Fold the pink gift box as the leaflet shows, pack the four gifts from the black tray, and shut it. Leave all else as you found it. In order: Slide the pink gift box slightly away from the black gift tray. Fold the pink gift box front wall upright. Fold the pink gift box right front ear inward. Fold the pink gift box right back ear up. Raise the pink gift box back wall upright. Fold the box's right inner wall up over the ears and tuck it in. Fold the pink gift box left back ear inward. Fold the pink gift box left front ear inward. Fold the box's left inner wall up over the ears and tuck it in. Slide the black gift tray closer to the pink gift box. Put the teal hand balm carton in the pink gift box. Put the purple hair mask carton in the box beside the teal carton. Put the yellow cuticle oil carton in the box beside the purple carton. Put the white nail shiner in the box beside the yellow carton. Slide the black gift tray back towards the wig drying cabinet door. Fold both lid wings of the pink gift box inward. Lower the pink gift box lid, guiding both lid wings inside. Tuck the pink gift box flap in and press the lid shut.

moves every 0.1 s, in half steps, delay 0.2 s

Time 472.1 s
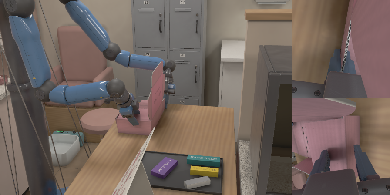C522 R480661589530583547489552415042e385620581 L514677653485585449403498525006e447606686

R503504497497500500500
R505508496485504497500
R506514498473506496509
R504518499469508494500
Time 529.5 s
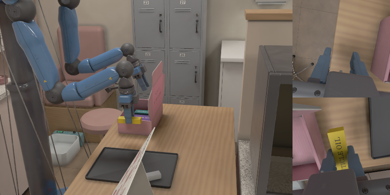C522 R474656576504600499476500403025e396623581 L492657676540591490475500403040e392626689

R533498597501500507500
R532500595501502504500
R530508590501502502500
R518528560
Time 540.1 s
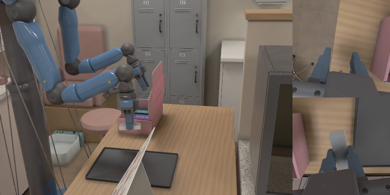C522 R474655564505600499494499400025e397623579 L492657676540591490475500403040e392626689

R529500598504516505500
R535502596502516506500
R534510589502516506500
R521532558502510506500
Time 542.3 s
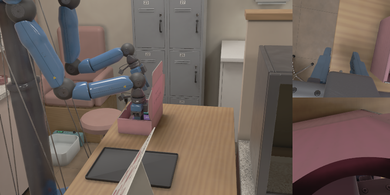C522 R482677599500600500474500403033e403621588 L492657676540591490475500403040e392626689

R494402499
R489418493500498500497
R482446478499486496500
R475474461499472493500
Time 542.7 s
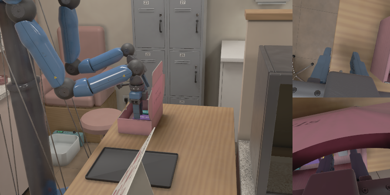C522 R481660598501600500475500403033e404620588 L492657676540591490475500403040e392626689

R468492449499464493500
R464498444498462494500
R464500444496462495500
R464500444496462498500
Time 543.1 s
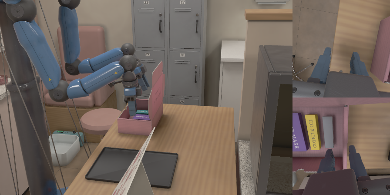C522 R476654589506600501496501400030e398622586 L492657676540591490475500403040e392626689

R466502445496462498500
R466504445494462499497
R466506443496462501500
R466506443496462501500
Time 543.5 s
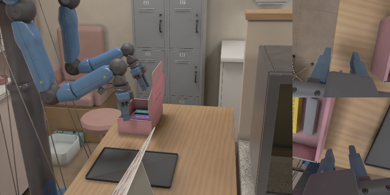C522 R468655577508600500525498403030e390624583 L492657676540591490475500403040e392626689

R466508445494462502500
R466512445495462504500
R466514445497462505500
R468514449497462505500
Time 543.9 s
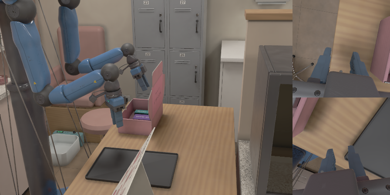C522 R460656565507600499552495415027e383625582 L492657676540591490475500403040e392626689

R474514459499470506500
R479512468499478506500
R483510473501480504500
R483510473501480504500
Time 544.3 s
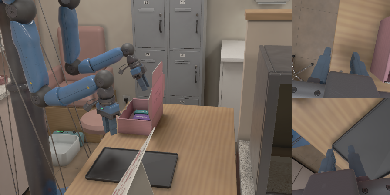C522 R453660554503600500572498431027e380626581 L492657676540591490475500403040e392626689

R477514462500474503500
R471520452500466503500
R467522447498462501500
R467522447500462500500
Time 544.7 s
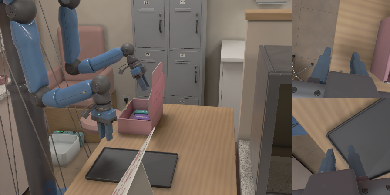C522 R449663547500600501584500446027e380626580 L492657676540591490475500403040e392626689

R467522447500462500500
R471518452498466501500
R481510471498480501500
hold
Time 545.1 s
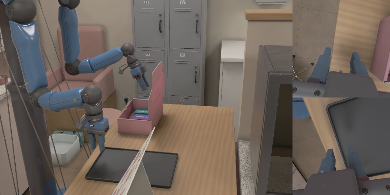C522 R441668535500600501596500472027e378626580 L492657676540591490475500403040e392626689

R500500500499498498500
hold
hold
R500518500
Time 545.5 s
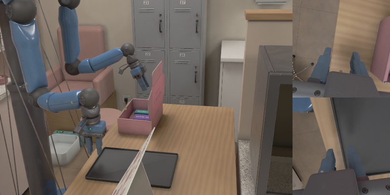C522 R440669532500600500598500478027e378626580 L492657676540591490475500403040e392626689

R500538500
R498546501
R500542500
R500524500
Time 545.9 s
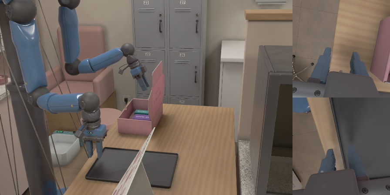C522 R440674533500600500598500478027e377626580 L492657676540591490475500403040e392626689

hold
hold
R500498500500500500495
hold
R500500500
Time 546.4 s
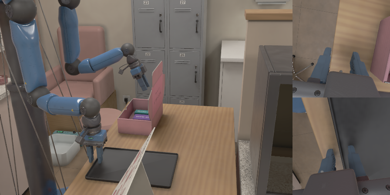C522 R440678533500600500598500478027e376626581 L492657676540591490475500403040e392626689

hold
R500500500500500500495
R500500500500500500495
R500500500500500500495
R500498500500500500495
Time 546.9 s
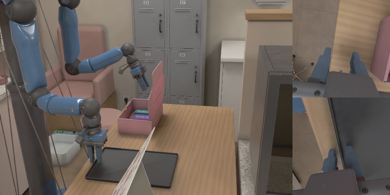C522 R440679533500600500598500478020e376626581 L492657676540591490475500403040e392626689

R500498500500500500495
R500500500500500500496
hold
R500500500500500500497
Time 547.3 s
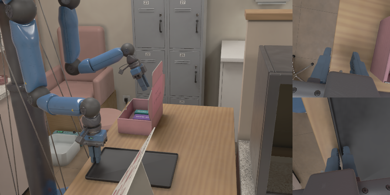C522 R440678533500600500598500478010e376626581 L492657676540591490475500403040e392626689

hold
hold
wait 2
R529498494
R555498488
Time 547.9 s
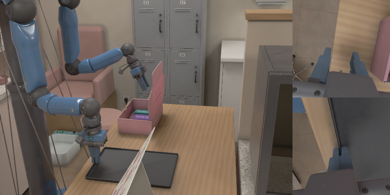C522 R440679533500600500598500478004e377626581 L492657676540591490475500403040e392626689

R567500484
R567500484500500500504
R565498485
R563498485
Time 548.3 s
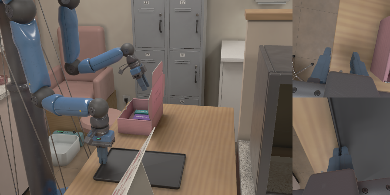C522 R449679530500600500598501478004e384625576 L492657676540591490475500403040e392626689

R563500485
R564498486
R564498486
R565498485
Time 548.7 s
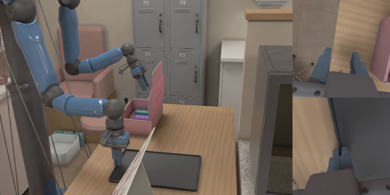C522 R464679527499600500597501478004e396622569 L492657676540591490475500403040e392626689

R564498484
R558498486
R536498494
hold
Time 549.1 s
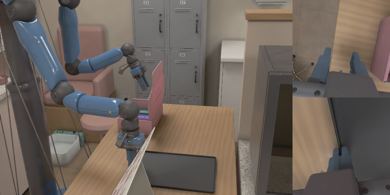C522 R478679523499600500598501478004e409616563 L492657676540591490475500403040e392626689

hold
R497498500
hold
hold
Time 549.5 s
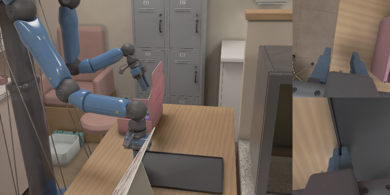C522 R483679523499600500597501478004e413613561 L492657676540591490475500403040e392626689

R500500500500500500520 L509488498496514498500
R500492500500500500536 L515476496491530495500
R501458504502500499500 L517472496489534493500
R502422512506502498500 L517472499491534492500
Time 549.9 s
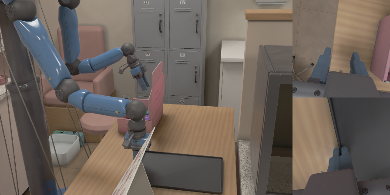C522 R483679522500600500598500478004e413613561 L492656676539591487471499404040e393626689

R504416527516506494500 L516472497492536494500
R507426543528508490500 L517472496491536495500
R509432552534510490500 L517472496489534493500
R509432555535510489500 L516472494489534493500
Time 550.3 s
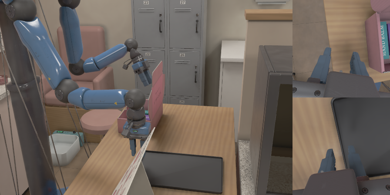C522 R483665526502600506597499476035e413614561 L496650675538587470446495416040e399626689

R510432556535512486500 L518474493491534495500
R510436554533512483500 L518476493492532494500
R507448543527510486500 L513482494493526495500
R504460533520508489500 L509486492495520497500
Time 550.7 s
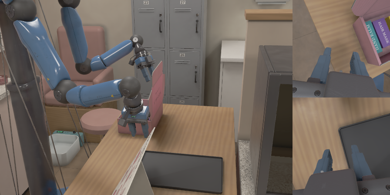C522 R486650537513595530595497468040e412614560 L500644674532583454426492434040e408625690

R504466530518508490500 L508488494495518497500
R506464529518508490500 L511488494495518497500
R508452538525508490500 L518482488493524495500
R509440549534508490500 L526474481491532495500
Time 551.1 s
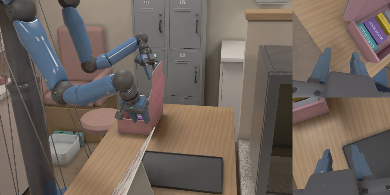C522 R487640546524587544592494460040e409615561 L503641672526579445415492448040e415624692

R510442554536506494500 L529474476491534495500
R513454554533502499500 L531476472491534495500
R518490553521498501500 L531478469489534493500
R519520549 L531478469489534493500
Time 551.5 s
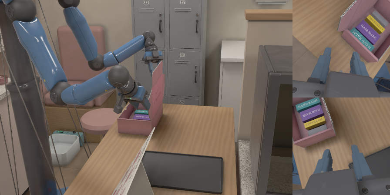C522 R489629556533573560589498454040e408616561 L508636668515575435405492469040e426621694

R511520530 L531478469491534492500
R502506509 L528478472492532494500
R500500500500500500500 L516486482495520497500
hold
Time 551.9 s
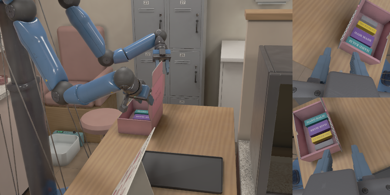C522 R493629565532567567589502455040e408616563 L515631661500569428400496496040e439615694

hold
hold
hold
hold
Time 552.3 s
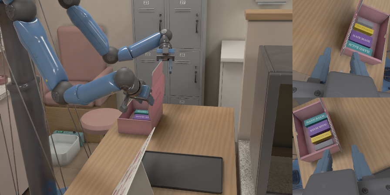C522 R493630565532567567589503455040e408616563 L517629659495567426400498505040e444613694

R507508521500500500490 L498508481500500500490
R510518541 L491518461
R511522548 L489522455
R512520547 L488520458
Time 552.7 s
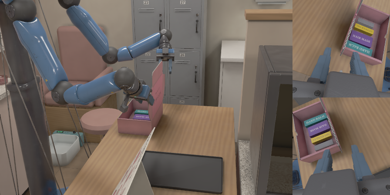C522 R493630567532567567589502455040e408616564 L517630658495567426400498505040e443613693

R512520547 L487520456
R511518545 L490518459
R507510528 L495510475
R502504509 L496502493
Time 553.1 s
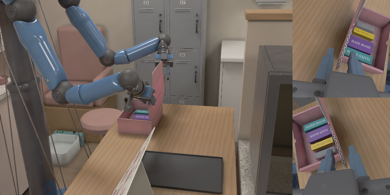C522 R496635578532567567589502455030e407618569 L514635648495567426400497505030e440615690

hold
R499500498500500500478 L498500501500500500477
R499498498
L500500500
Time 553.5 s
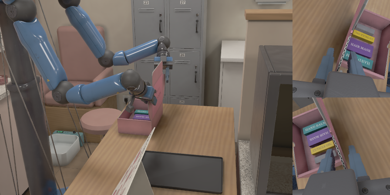C522 R497637581532567567589502455030e407618570 L513636644495567426400498505030e439616688

hold
hold
hold
R500500500500502500500 L500498500500496500500
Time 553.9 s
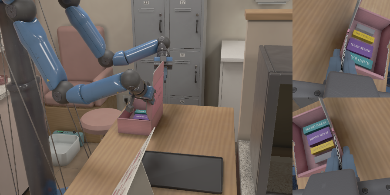C522 R497636581532567567589502455008e407618570 L513636644495567426400497505007e439616688

R494500502500516500497 L493498501500484500500
R488500507500530500500 L487498500502470499500
R486500509500538500500 L484498500502462499500
R488500507498538501500 L487498497500462500500
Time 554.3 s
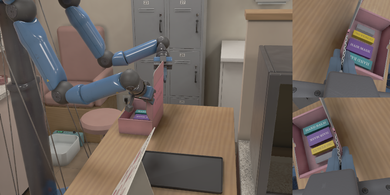C522 R497636581535567565587503451007e405619571 L513636644498567426400497500007e436617688

R492500506498538501500 L492498496500462500500
R498500507498538501500 L495500497500462500500
R499500506498538501500 L496500495500464500500
R498500507499538498500 L496500495502464499500
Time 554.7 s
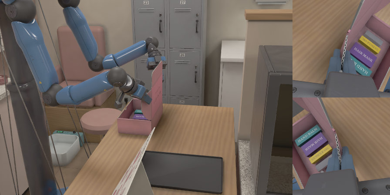C522 R494636582552568553570502429006e393623576 L510636644520568429404498471007e424622688

R496500508499536498500 L493500495502462499500
R496500508498536501500 L493500495500462500500
R498500507498538501500 L495500494500464500500
R501500507500538500500 L495500494500464500500
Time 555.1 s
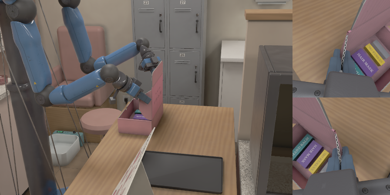C522 R494636583564568535547502412006e384625581 L510636644539568438416499445007e412625687

R501500507500536500500 L496500495500464500500
R499500508498536501500 L498500494501464502500
R499500508498536501500 L498500494501464502500
R501500507500536500500 L496500493502464499500
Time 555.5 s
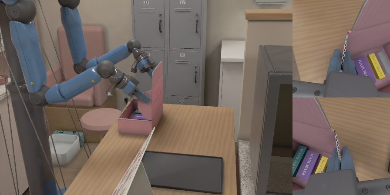C522 R493636585572568515520501402006e378626583 L508636643555568452435499424007e404626687

R501500507500536500500 L496500493502464499500
R501500507498536501500 L498500494500464500500
R501500507498536501500 L498500494500464500500
R501500507500536500500 L498500494500464500500
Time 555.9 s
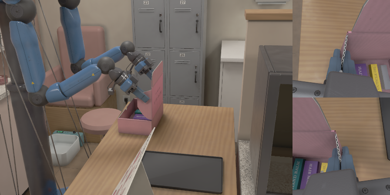C522 R493636586573568494491501400006e377626584 L508636642566569470459500409007e400626687

R502500506500536500500 L498500494500464500500
R502500506500534500512 L499500496500466500512
R501500504500520500500 L500500497500478500500
hold
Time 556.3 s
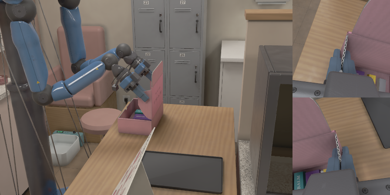C522 R494636587568568473463500407006e381626586 L507636641572568490486500401007e402626686

hold
hold
hold
R500498500501498502510 L499498498500504500509
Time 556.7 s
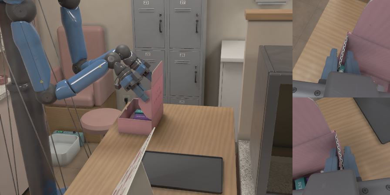C522 R494636588565568467455500411019e384625587 L507636640573568497496500400019e404626684

R492492499501484502500 L493492504500516500500
R483484498500468500500 L488484510498530501500
R479482497500462500500 L483482514498538501500
R478482495502462499514 L481480515500538500515
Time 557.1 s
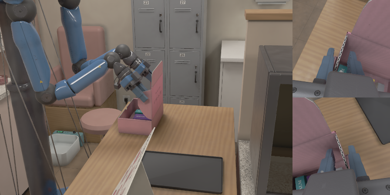C522 R493636588566569471460500408029e382625586 L507636641573569493490500400028e403626685

R478482492502464496500 L484482516499538498500
R481482487501464494500 L490484519496538495500
R484484484501462494500 L493484524495538494500
R482484481502462493500 L495484525495538494500
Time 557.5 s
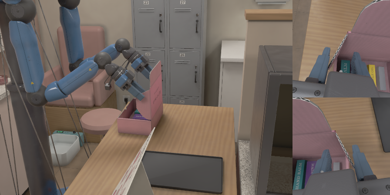C522 R488632586573568492488501401043e374626584 L503631644567568472462499407043e398626688

R482484481502464493500 L495484525495536494500
R483484480501464492505 L495484525495536494505
R488486479502462490500 L499486524495538494500
R494490477504462492500 L505490522493538495500
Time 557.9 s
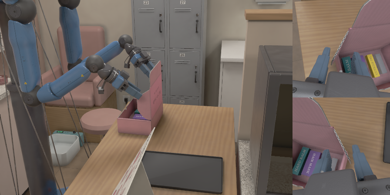C522 R484628582575564514516502401043e369626584 L502628649559564451437498422043e396626689

R504496473505464491500 L515496521491536495500
R513500471507464489500 L525500521491536495500
R516500469507464489500 L531502521489536496500
R516500469508464491504 L529502520488536495504
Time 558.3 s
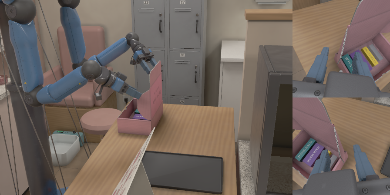C522 R483626577573558537544502410048e374626583 L503626655545558432418498443048e404626689

R518504475508464491500 L528502516488534495500
R520504481508464491500 L526504507489534496500
R522506492508464491500 L522506495487536497500
R524510504509466492500 L519510485489536499500
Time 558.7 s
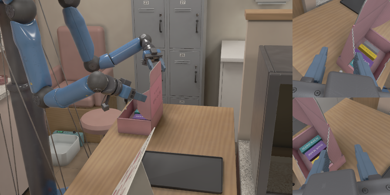C522 R487626571563550559567503426052e386625576 L510626659527550417405498468052e420623693

R526512510511466494500 L518512478489536499500
R526510512511466494500 L517510476489532499500
R515506509506480495500 L510506487493520501500
R503502503502494499500
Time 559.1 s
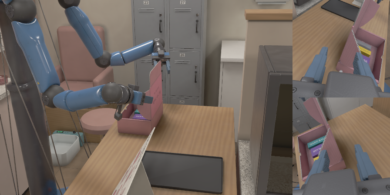C522 R492628570547541578585503447052e398621567 L514628656503541409400497496052e435617696

hold
hold
hold
hold
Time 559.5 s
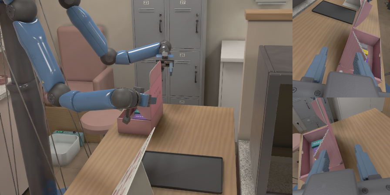C522 R494629571540538583590503456052e403619565 L516629654494538408400497505052e440615696

R503502497 L503502497
R503502497 L503502497
hold
R498500501
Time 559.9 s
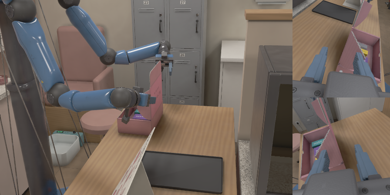C522 R494629571541538583589503455052e403619565 L516629654495538408400497505052e440615696

hold
hold
R499512524499488496500 L492514481499516496500
R498526548496476493500 L483526460498530491500
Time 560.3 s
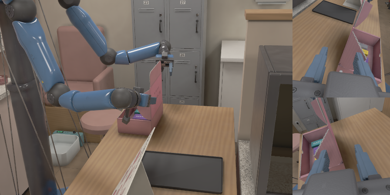C522 R494630571541538583589502455052e403619565 L516629654495538408400497505052e440615696

R502524553499474496500 L482524456498530494500
R504516546500478500500 L484516459500522497500
R506508539500488500500 L484508461502512499500
R504502536 L485502466500504500500
